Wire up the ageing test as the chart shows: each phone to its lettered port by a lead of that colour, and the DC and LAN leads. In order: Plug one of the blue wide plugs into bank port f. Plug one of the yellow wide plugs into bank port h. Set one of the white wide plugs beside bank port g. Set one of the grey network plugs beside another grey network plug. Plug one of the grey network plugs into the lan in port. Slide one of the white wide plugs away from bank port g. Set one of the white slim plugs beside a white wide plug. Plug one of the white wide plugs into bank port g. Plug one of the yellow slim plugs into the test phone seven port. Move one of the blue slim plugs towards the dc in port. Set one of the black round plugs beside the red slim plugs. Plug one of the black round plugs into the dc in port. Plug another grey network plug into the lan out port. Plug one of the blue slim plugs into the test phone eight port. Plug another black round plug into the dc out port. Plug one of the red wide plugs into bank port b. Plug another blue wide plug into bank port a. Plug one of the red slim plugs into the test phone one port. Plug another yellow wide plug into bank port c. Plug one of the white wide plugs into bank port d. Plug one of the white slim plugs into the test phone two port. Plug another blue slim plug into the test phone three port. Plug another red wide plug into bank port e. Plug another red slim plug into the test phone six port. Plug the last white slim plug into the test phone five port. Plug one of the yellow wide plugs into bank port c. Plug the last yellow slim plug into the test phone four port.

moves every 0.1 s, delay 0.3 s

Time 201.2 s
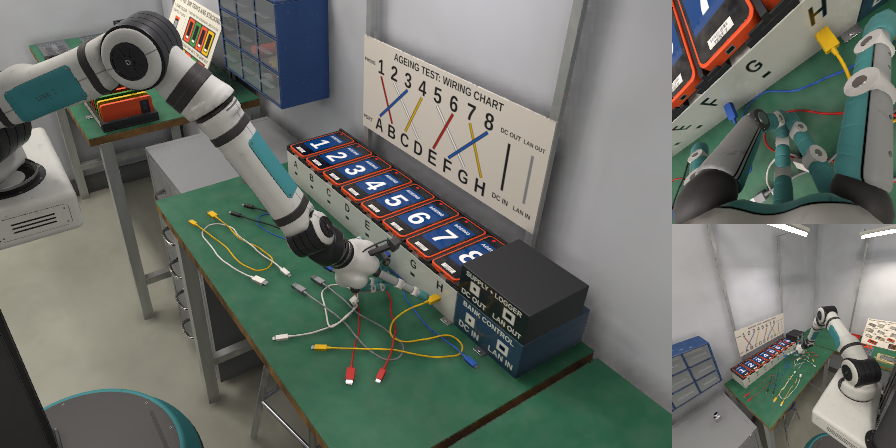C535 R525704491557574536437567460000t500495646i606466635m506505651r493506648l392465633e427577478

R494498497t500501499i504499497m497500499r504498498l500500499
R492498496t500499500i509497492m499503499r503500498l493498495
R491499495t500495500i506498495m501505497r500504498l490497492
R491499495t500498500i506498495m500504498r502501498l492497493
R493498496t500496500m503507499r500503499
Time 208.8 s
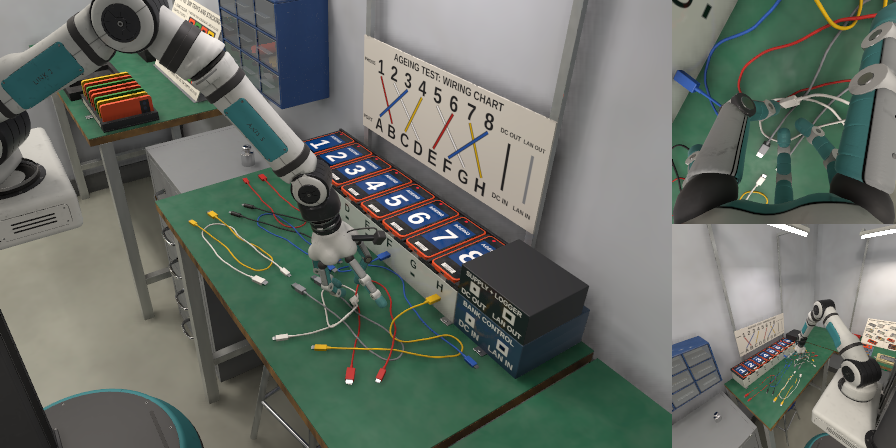C535 R506702489526596503408526470027t500480646i611464631m513518646r487518646l389464630e422566489

hold
R500501498
R502505495
R503509493
R504512493
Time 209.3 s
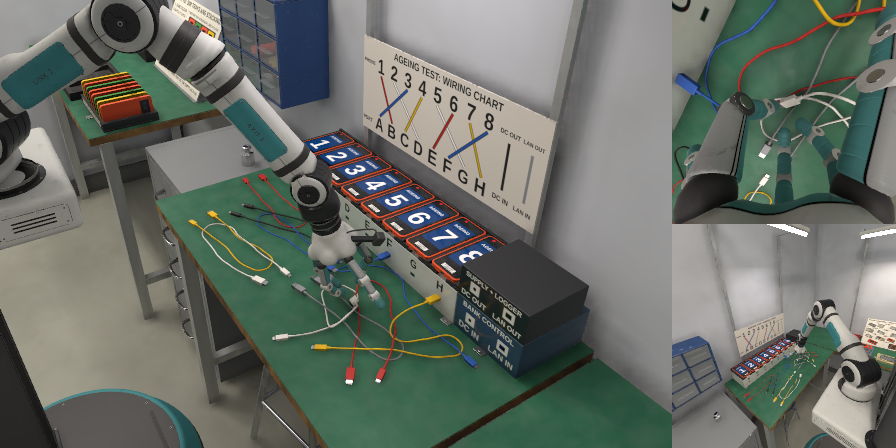C535 R506702489526596503408526472029t500478646i613464629m513518646r487519647l388463629e422566489

R503512496
R503511498
R501508499
R501505500
hold
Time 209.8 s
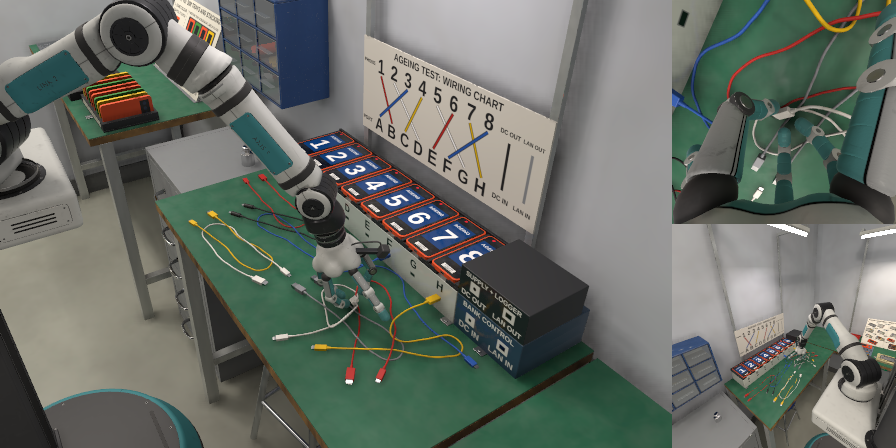C535 R509708486526597503408526472029t500478646i613464629m513518646r487519647l387463629e424571487

hold
Rt500501500m499499500r500498500
Rt500504500m497497500r503495500
hold
Rt500504500m497496500r503495499
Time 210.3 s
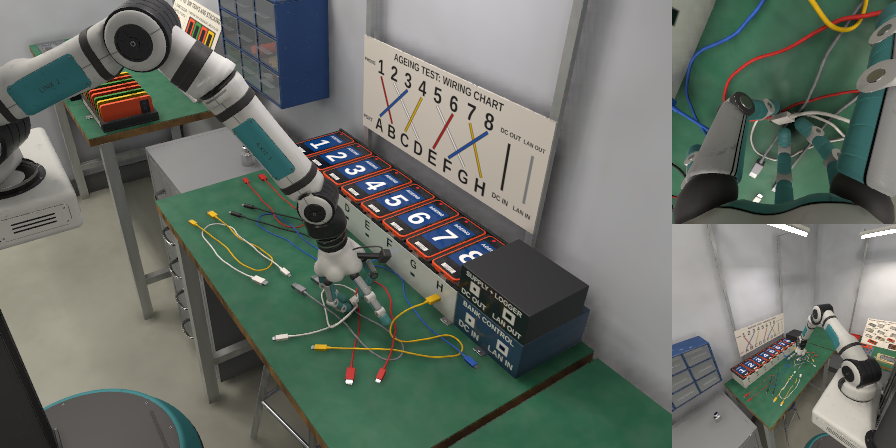C535 R509710486526596503408526472029t500478646i613464629m513518646r487519647l387463629e426573487

Rt500504500m497496500r503495499
Rt500504500m497496500r503496500
Rt500504500m497496500r503496500
Rt500504498m498497498r502497498
Rt500512494i496501504m493491494r506491494l503501503
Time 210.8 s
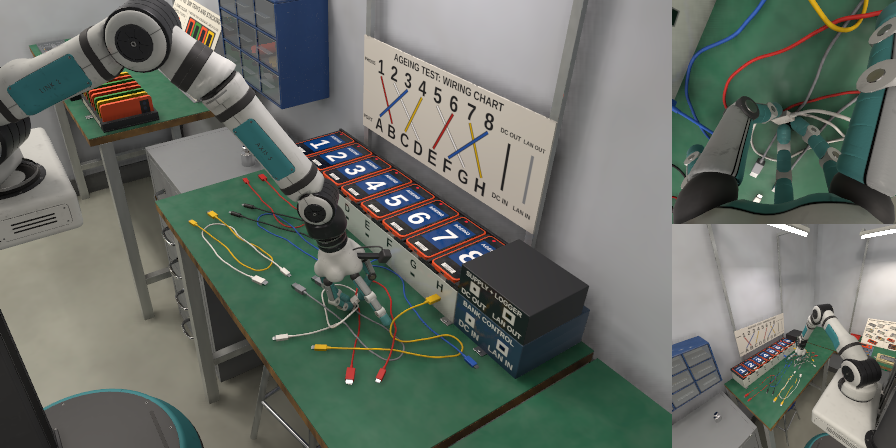C535 R509710486526596503408526472017t500483647i613464629m510514647r491513647l387463629e426573487

Rt500519489i494501505m490486490r510486490l505502505
Rt500520487m489484489r511485489l506502505
Rt500519488i494502505r510486490l506502505
Ri494502505l506502505
Ri494502505l506502505
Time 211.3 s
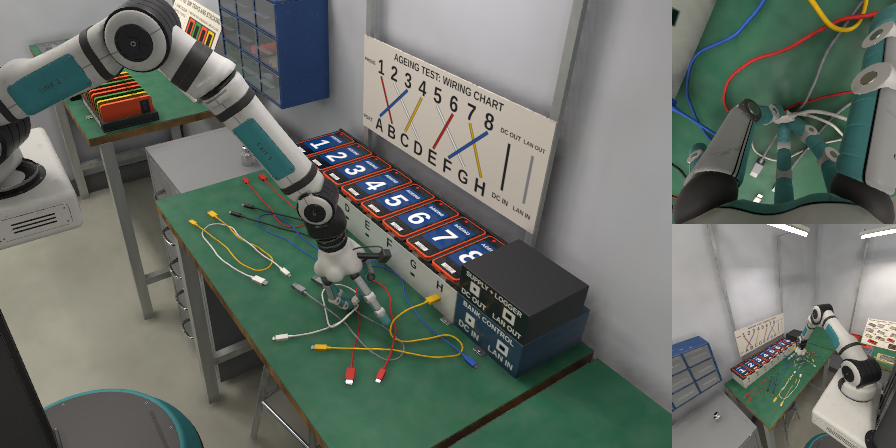C535 R509710486526596503408526472012t500485646i609465633m508512646r493510646l391464632e426573487

Ri494502504l506502504
Ri494502504l506502504
R499496500l506502504
R499491499i495502503l507502504
R498485499499498501500
